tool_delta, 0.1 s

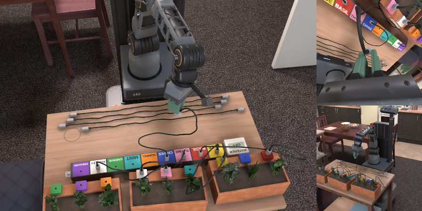R 54 878 678, -17 97 -19, -56 -25 -79, 12. Base. Camera 1886, 0 79 61, 100 0 0

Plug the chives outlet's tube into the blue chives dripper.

R549480490504514514488 B500500500
